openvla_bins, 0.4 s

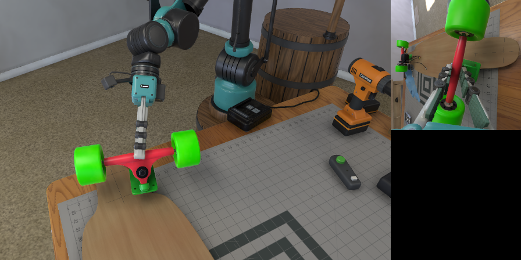R -124 45 669, -5 99 -10, -20 9 98, 19. Camera 598, 1 -77 -63

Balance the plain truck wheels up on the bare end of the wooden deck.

80 129 144 127 101 105 1
